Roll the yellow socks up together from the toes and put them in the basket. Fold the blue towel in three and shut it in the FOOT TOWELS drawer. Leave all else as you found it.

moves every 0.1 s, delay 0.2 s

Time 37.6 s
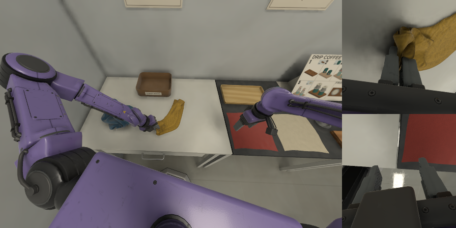C558 R590632310500600500598500522064e620539242 L479667327544588518581453534009e398557310 E517558

hold
hold
hold
L500500500
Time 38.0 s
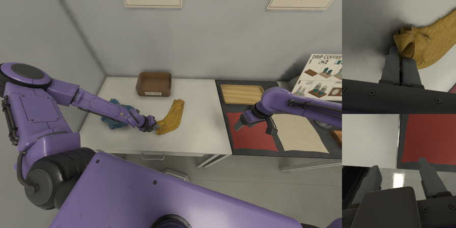C558 R590632310500600500598500522064e619539242 L479667327546587519580450534008e397557310 E517558

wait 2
L495491494495499510500
L488482488490498521500e559435514
L483476486488498528500e582420508
L485478488488497528500e577436499
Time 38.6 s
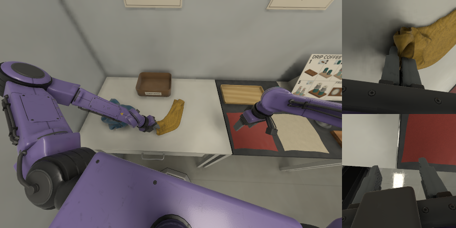C558 R590632310500600500598500522064e620539242 L479666326543588518581453535008e400555311 E517558

L487479490489497527500e556460496
L492482493487497528500e540483501
L500487499484496531500e544503511
L511491505480494534500
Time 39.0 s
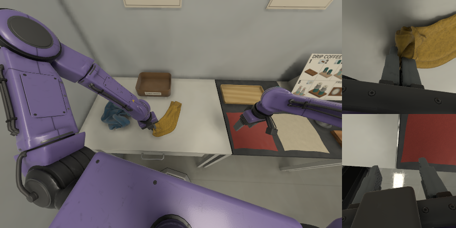C558 R589632310500600500598500522064e619539242 L472658322510599505590489542008e424531312 E517558

L521493509479493536500
L525495509479493534500
L523501508482494530500
L518508508485495525500
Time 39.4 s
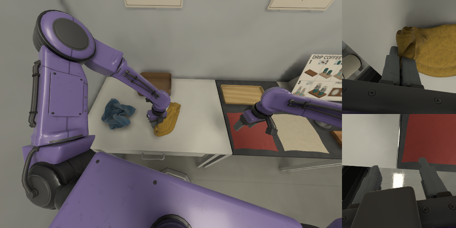C558 R590632310500600500598500522064e619539242 L477653324464591479579542545008e452539318 E517558

L514515508487496520500
L512519508489497517505
L511519507490498515500
L509515506492499512514
